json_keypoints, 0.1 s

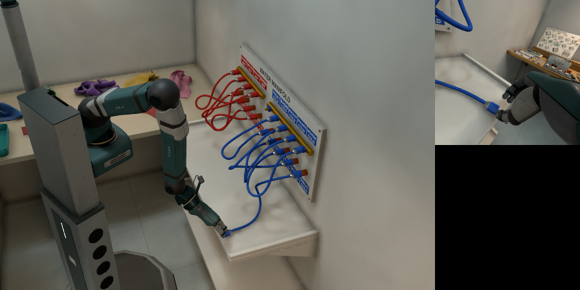R 221 -455 830, 40 -17 -90, -18 -98 10, 28, tips 15 25 125, 21 68 125, 4 69 126. Base. Camera -603 -1246 2046, 58 56 -59, 70 -72 0
{"arm": {"points": [173.6, -434.2, 937.9, 225.5, -430.8, 827.1, 216.6, -478.2, 832.1], "thumb": [14.8, 25.0, 124.6], "index": [20.8, 68.2, 125.3], "middle": [4.2, 68.8, 125.6]}, "base": [0.0, 0.0, 0.000]}

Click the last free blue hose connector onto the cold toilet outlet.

{"arm": {"points": [193.8, -443.8, 917.4, 244.6, -437.5, 806.2, 237.8, -485.1, 811.0], "thumb": [14.8, 25.2, 124.7], "index": [20.7, 68.4, 125.3], "middle": [4.2, 67.8, 124.8]}, "base": [0.2, 0.0, 0.000]}
